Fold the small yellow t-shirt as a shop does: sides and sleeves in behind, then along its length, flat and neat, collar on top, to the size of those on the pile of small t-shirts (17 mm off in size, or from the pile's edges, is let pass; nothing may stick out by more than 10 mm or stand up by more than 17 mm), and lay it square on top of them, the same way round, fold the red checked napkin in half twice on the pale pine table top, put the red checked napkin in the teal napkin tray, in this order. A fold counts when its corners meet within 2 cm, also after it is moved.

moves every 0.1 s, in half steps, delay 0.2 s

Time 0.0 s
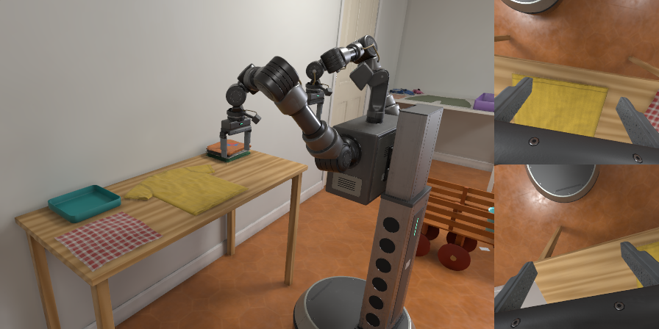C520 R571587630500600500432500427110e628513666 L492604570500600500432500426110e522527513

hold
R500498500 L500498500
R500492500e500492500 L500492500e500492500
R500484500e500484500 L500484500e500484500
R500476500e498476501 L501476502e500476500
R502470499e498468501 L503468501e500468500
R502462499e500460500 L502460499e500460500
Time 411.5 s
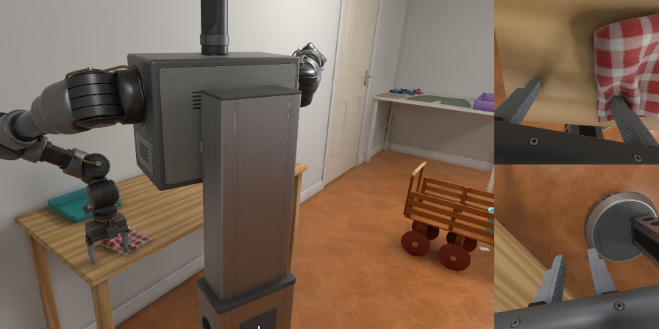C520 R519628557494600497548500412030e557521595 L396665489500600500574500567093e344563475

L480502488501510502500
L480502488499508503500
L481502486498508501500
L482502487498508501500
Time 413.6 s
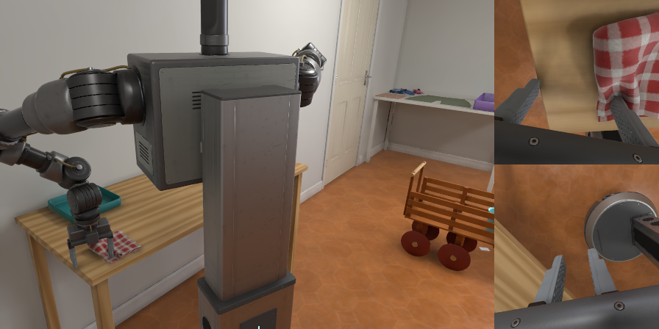C520 R519628557494600497548500412030e557521595 L386665483500600500584500555093e337560463

L486502483
L483502482
L485502481
L483502482
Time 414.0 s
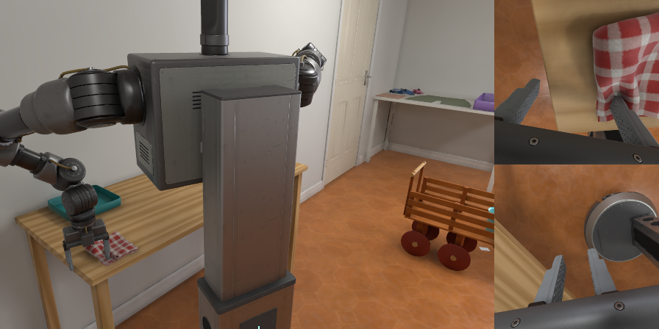C520 R519628556494600497548500412030e557521595 L384665480501600500584499554093e336559458

L485502481499502503500
L483502482
L483502482
L483502482
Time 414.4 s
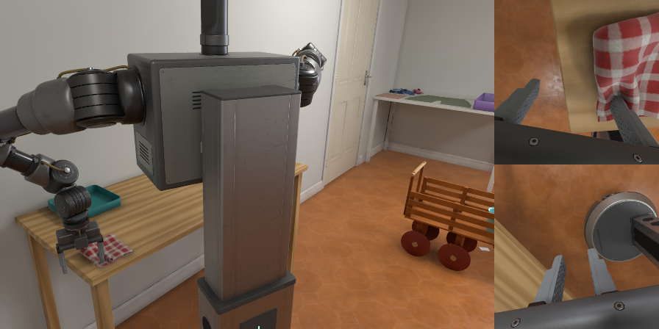C520 R519628557494600497548500412030e557521595 L381665476500600500585500553093e334558453

L483502482500502500500
L483502482
L482502480
L483502482
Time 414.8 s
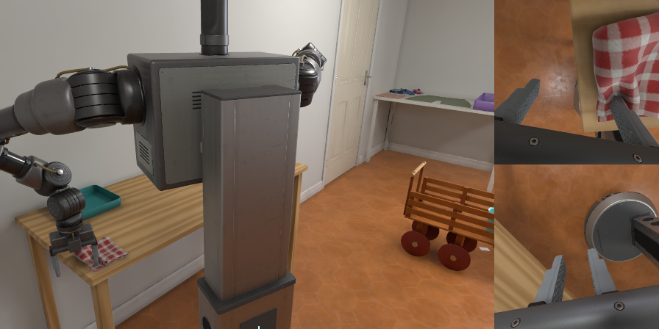C520 R519628557494600497548500412030e557521595 L378665473500600500585500553093e333557447

L484502484
L486502487499502503500
L489502488
L491502491
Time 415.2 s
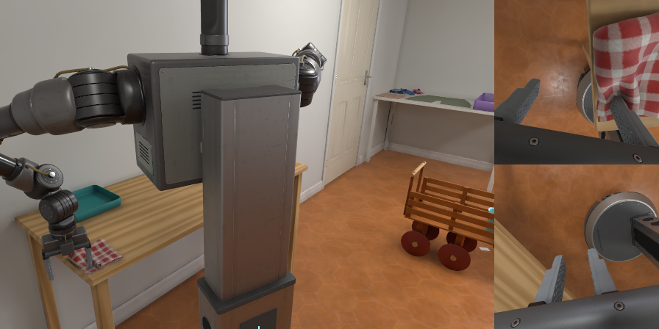C520 R519628556494600497548500412030e557521595 L375665469500600500585500552093e332556442

L492502493
hold
hold
hold
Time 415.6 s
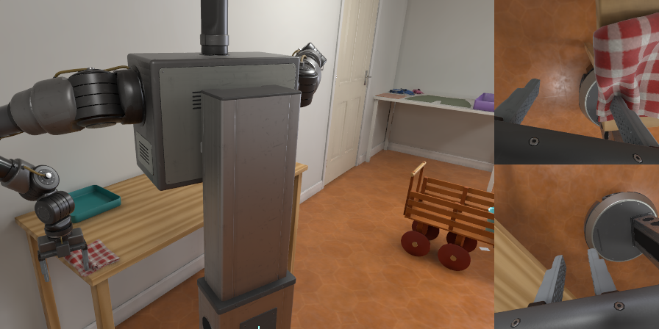C520 R519628556494600497548500412030e557521595 L373665468500600500586500552093e332555440

L500496500500500500500
L500490500e497498486
L500482500501500497500
R500500500 L500476500503500496497
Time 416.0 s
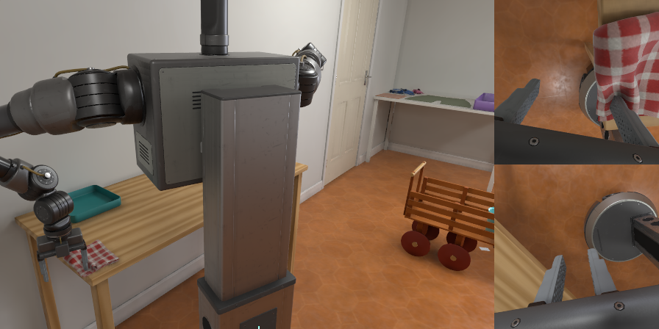C520 R519628557494600497548500412030e557521595 L373664467500600500586500552092e332555439

L501478502505498493500
L502482503509494488496
L501486506511490483500
L499488507515486478500
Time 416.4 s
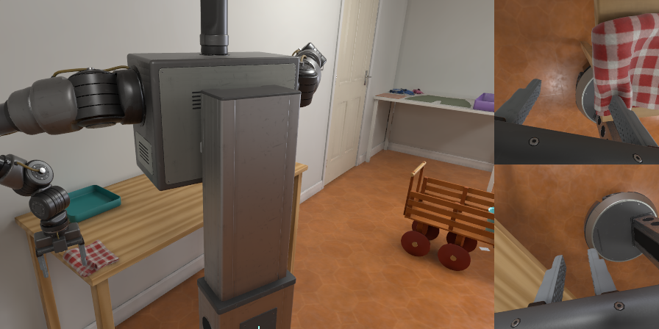C520 R519628557494600497548500412030e557521595 L373660468505600504584493553088e331552432

L497492511517486477500
L496494509518486479497
L497496511518486479500
L496496514520486478500
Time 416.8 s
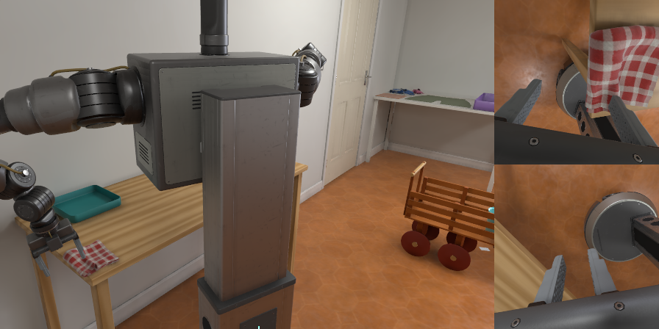C520 R519628556494600497548500412030e557521595 L373658470520597515577475559085e331549420

L499502514521486477500
L500508516523484476496
L500514516524484477500
L498516517524484477500
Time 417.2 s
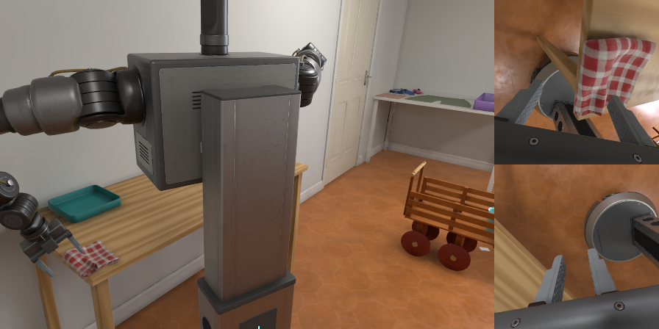C520 R519628557494600497548500412030e557521595 L372658473533589531564455562081e333549413

L499518514522486481500
L501516513517488486500
L501514511512492489500
L500510509509494491500
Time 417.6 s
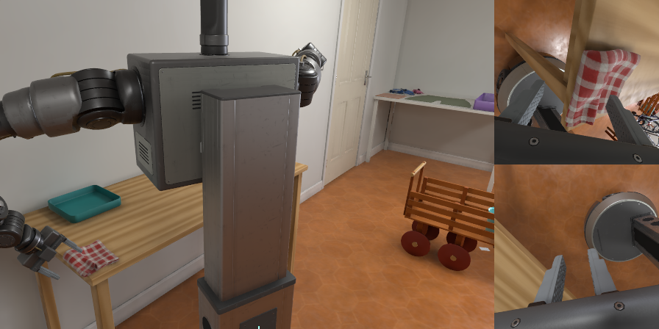C520 R519628557494600497548500412030e557521595 L372662476540578548551438559081e335553411

hold
L500502500502498499500
L500500500
hold
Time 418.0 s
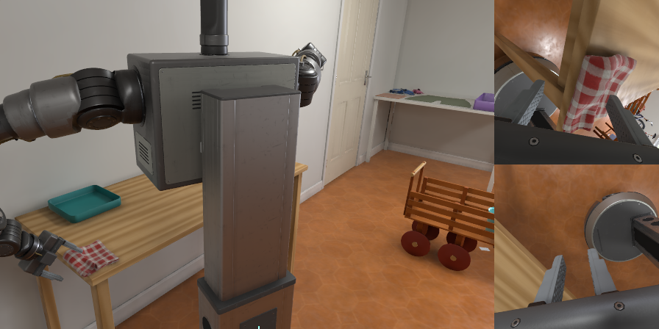C520 R519628557494600497548500412030e557521595 L372663477542575552547433558081e335555411

hold
L500504500
L500508500
L500514500
L502516499
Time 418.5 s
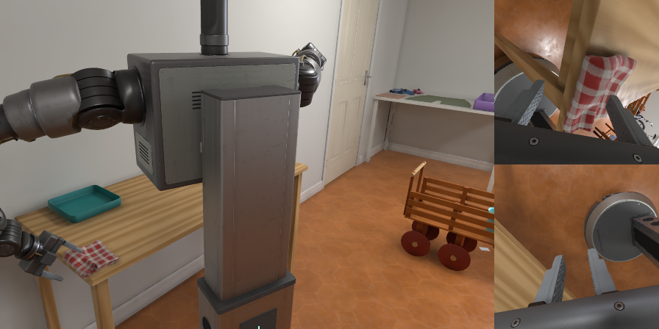C520 R519628557494600497548500412030e557521595 L372664477542575552547433558081e335556412

L502518499
L499518498
L499518498
L500518500e501510513
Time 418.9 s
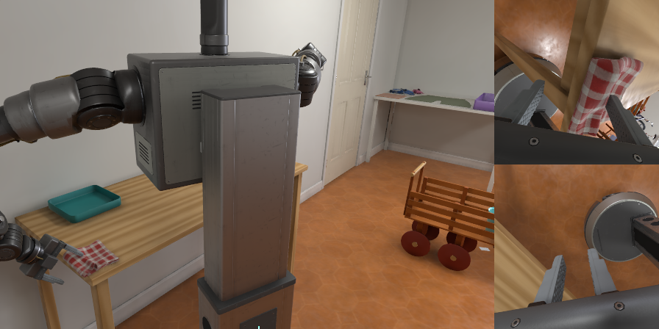C520 R519628557494600497548500412030e557521595 L372667477542575552547433558081e335558413

L500514500e500508512
L500510500e500506509
hold
hold
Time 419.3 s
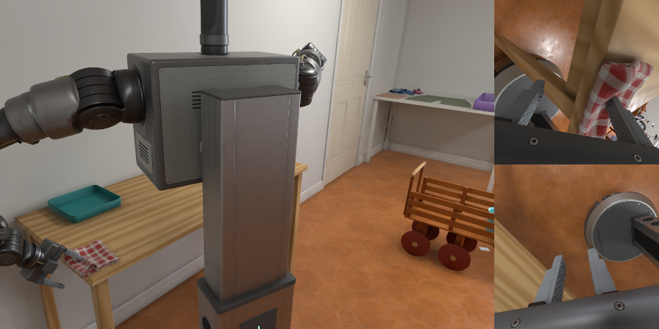C520 R519628557494600497548500412030e557521595 L372670477542575552547433558081e336560415

hold
L500500500
hold
L500502500
hold
L500502500
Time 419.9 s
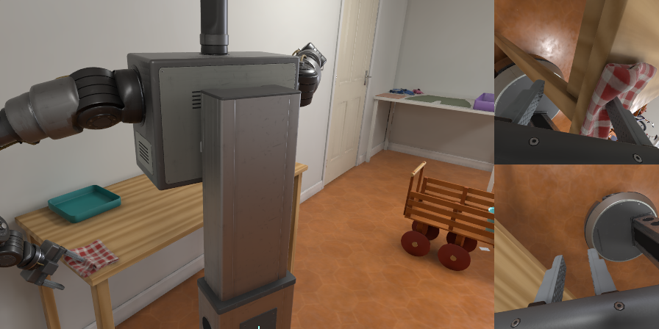C520 R519628557494600497548500412030e557521595 L372671477542575552547433558081e336560415

L500502500
hold
L500502500
L500502500
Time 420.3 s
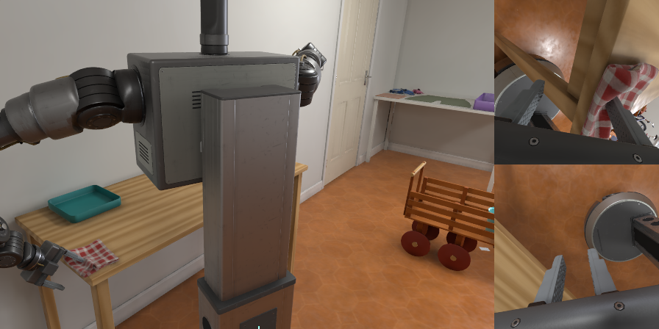C520 R519628557494600497548500412030e557521595 L372671477542575552547433558081e336561416

L500502500
L500502500
L499502498
L497502495
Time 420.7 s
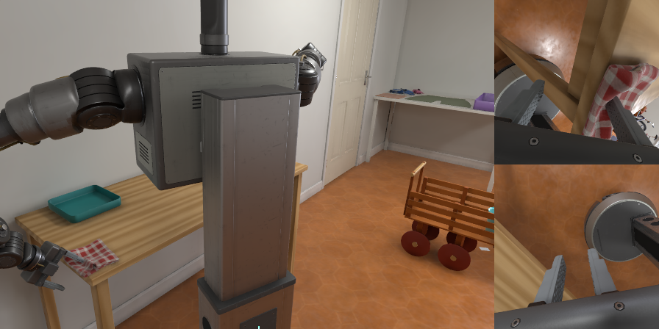C520 R519628557494600497548500412030e557521595 L372672477542575552547433558081e336561416

L493502492
L492502490
L492502490
L492502490
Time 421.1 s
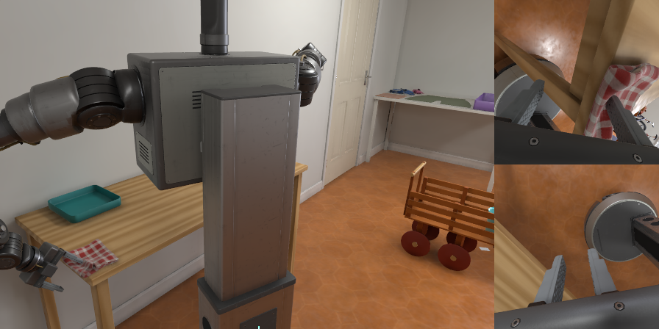C520 R519628557494600497548500412030e557521595 L371672475542575552547433558082e336561415

L493502492500500500497
hold
L498502497
hold
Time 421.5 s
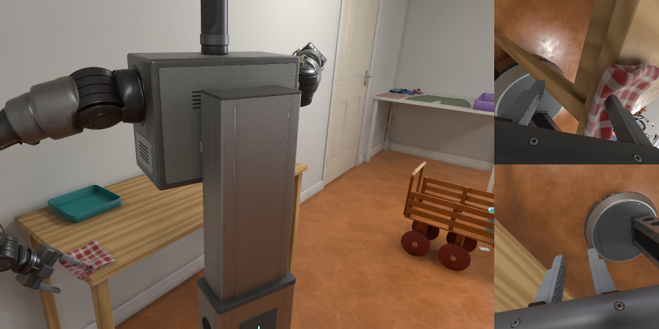C520 R519628557494600497548500412030e557521595 L370672474542574552546433558080e336560414

L499502498
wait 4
L501494502503500498500
L503488501508500493500
L505484504514500488500
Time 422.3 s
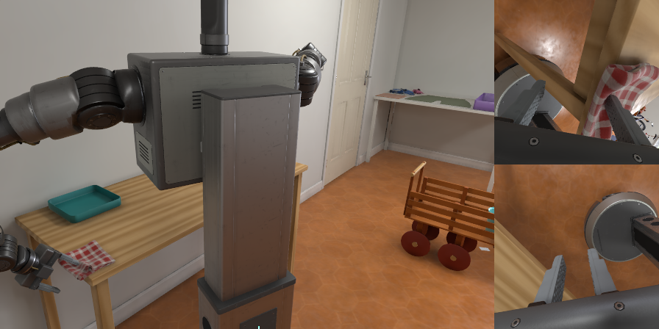C520 R519628557494600497548500412030e557521595 L370672474542574553546433558079e336560414

L506484506521500484495
L506482506524500482500
L506484506527500478488
L504486507527500478500
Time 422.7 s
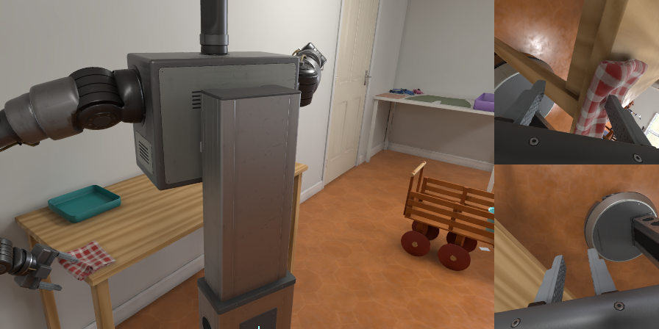C520 R519628557494600497548500412030e557521595 L371669475548564560540423549074e337563412

L503490505527500478488
L505494504525500479500
L507498505524500482488
L507498505517500489500
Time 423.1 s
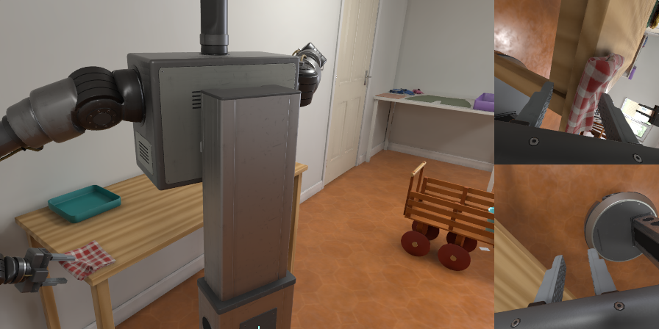C520 R519628557494600497548500412030e557521595 L371666476557543570527410534054e342572412

L505498504508500493488
L503498505
L503500505500498500489
L502498503
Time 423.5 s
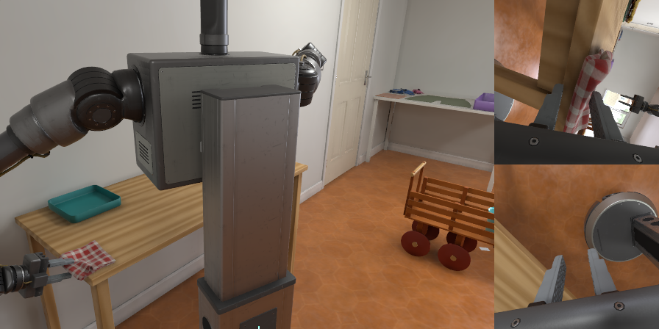C520 R519628557494600497548500412030e557521595 L373666477560532574520405525030e345577412

L502496503500500500493
L504496503
L504498503500500500497
hold
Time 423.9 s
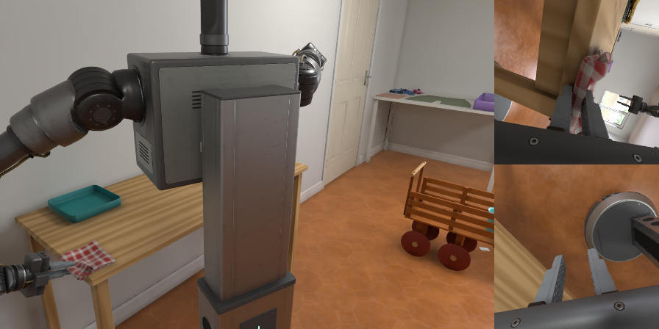C520 R519628557494600497548500412030e557521595 L373665478559532574520405525013e344577412

L500498500
hold
L500500500500500500495
L500500500500500500495
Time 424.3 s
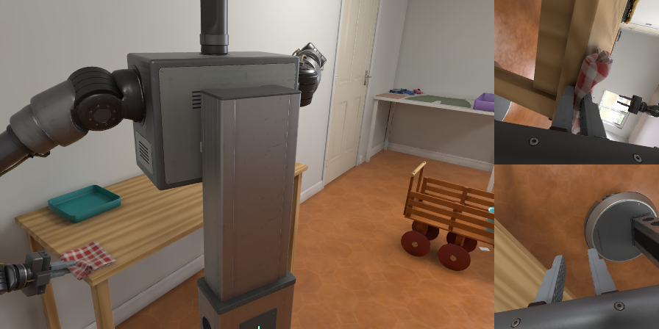C520 R519628557494600497548500412030e557521595 L373665478559532574520405525010e344576412

hold
hold
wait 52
L501494502
L501488502
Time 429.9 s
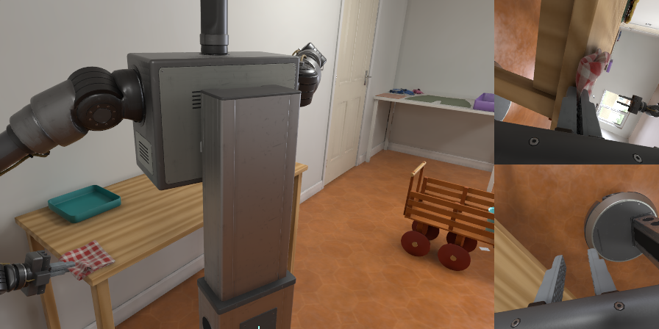C520 R519628557494600497548500412030e557521595 L373665478559532574520405525003e344577412

L501480502498500501500
L501474502
L502468503497502502500
L502464503496502505500
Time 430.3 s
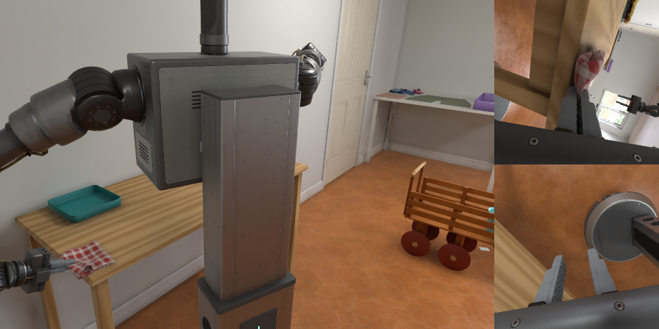C520 R519628557494600497548500412030e557521595 L374661478559532574520405525003e342573411

L500458509496500505500
L501456511496500505500
L501456513494500506500
L497456515494500506500
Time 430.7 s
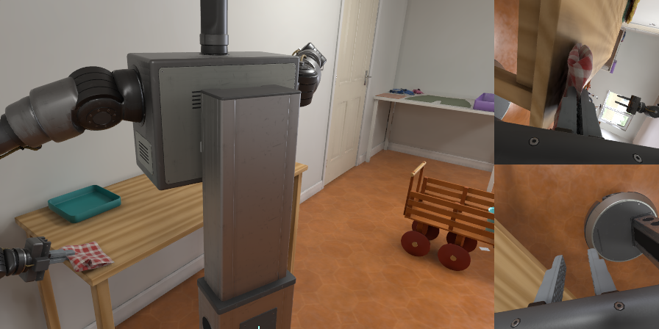C520 R519628557494600497548500412030e557521595 L374653480558537573523407528003e339563409

L496458518493498504500
L496460523494498506500
L496462525492500507500
L494464526492500507500
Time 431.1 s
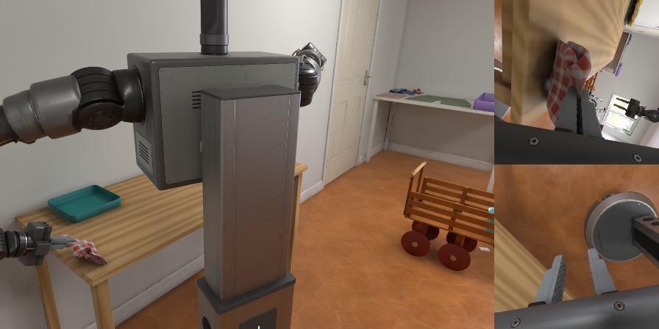C520 R519628557494600497548500412030e557521595 L373645484556542571526409533003e337554406

L493468529494500506500
L493470529496498505500
L492472532496498505500
L490474535496500505500e492484511
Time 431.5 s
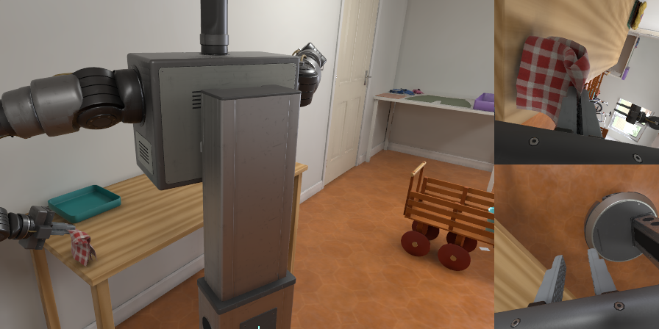C520 R519628557494600497548500412030e557521595 L372638489554548570530412537003e336549405

L488476541496500505500e491486517
L488476544495500503500
L488480541495498503500
L487484539496498505500
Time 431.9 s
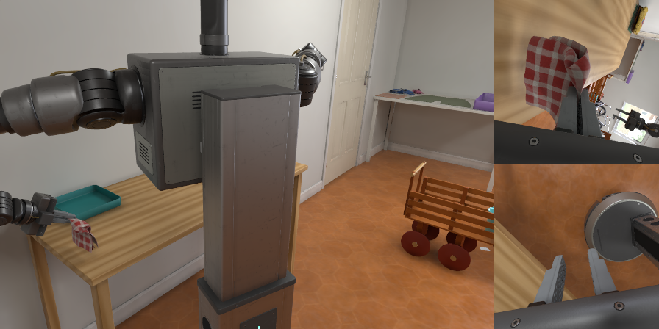C520 R519628557494600497548500412030e557521595 L370633497552552568533414540003e334547408

L491488533
L490490528497500504500
L492492523
L494494517498500501500
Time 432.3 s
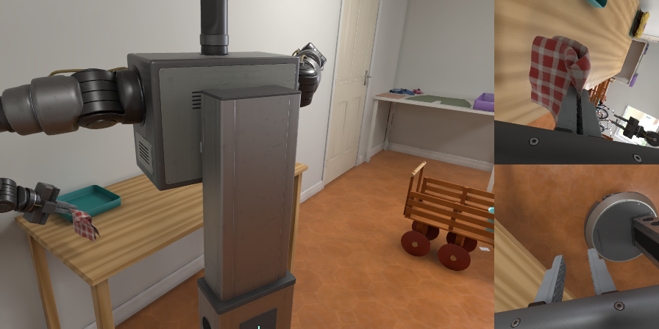C520 R519628557494600497548500412030e557521595 L368630504550555567534416542003e333546411

L498498508498500501500
hold
hold
hold
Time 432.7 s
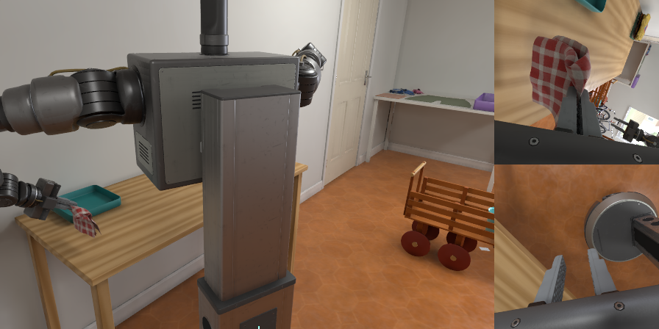C520 R519628557494600497548500412030e557521595 L367629506550556567535417543003e333546413

hold
hold
hold
hold
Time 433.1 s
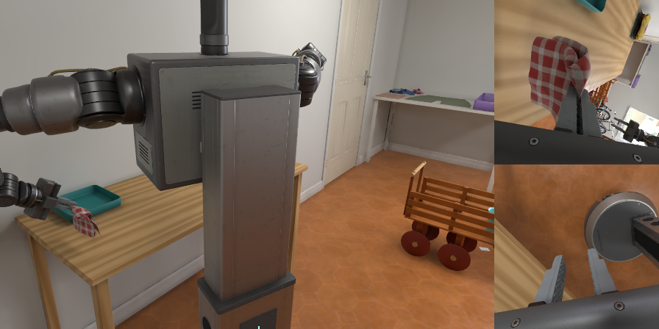C520 R519628557494600497548500412030e557521595 L367629506550556567535417543003e333546413

hold
hold
B508500500
B522500500
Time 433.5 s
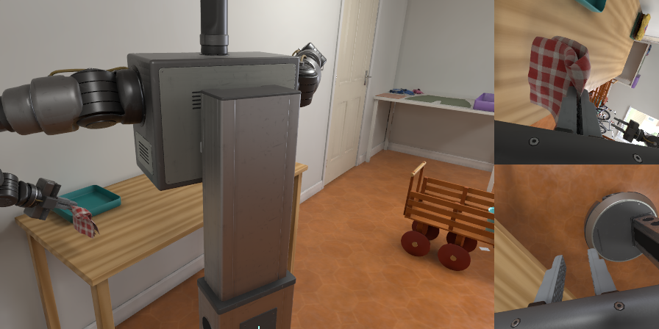C520 R519628557494600497548500412030e557521595 L367629506550556567535417543003e333546413

B535500500
B540500500
B536500500
B521500500
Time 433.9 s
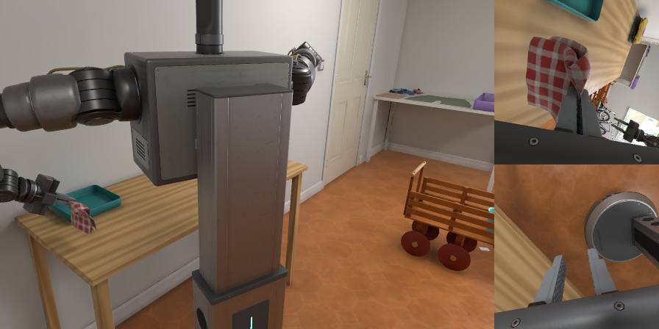C520 R512628567494600497548500412030e551521606 L360629517549556567535417543003e326546423

hold
hold
hold
hold
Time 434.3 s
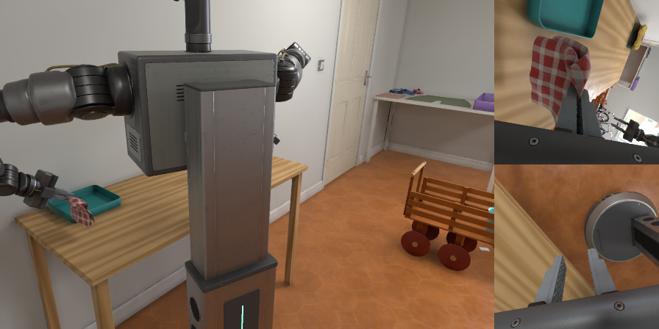C520 R509628572495600497548500412030e548521610 L357630522550556567535417543003e323546428

hold
hold
hold
hold
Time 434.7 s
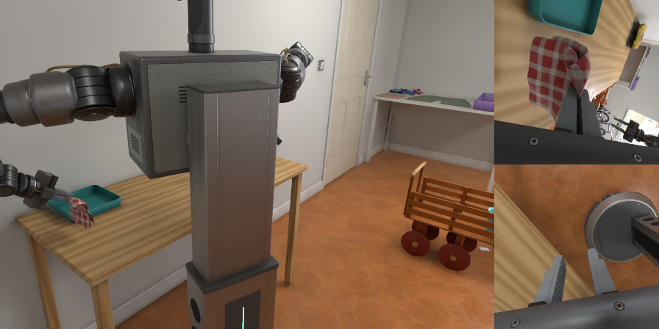C520 R509628573495600497548500412030e548521610 L357630523550556567535417543003e323546428

hold
hold
hold
hold
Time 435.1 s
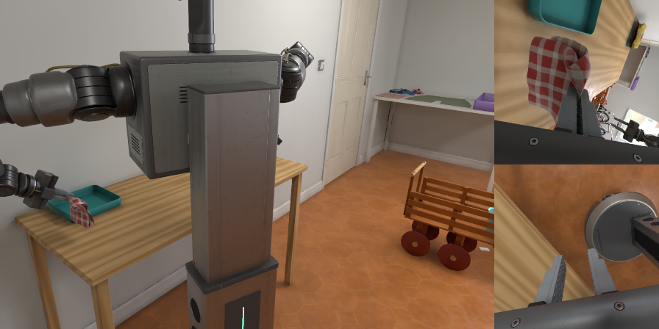C520 R510628572494600497548500412030e548521610 L358629521549556567535417543003e323546428

hold
hold
hold
hold
